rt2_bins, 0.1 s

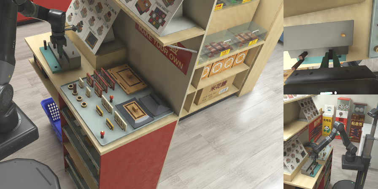R 530 219 85, 0 0 -100, -26 -97 0, 12. Base. Camera -240 -1009 1179, 57 44 -69, 70 -70 12

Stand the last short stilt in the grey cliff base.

0 128 128 125 128 128 128 255 128 128 128
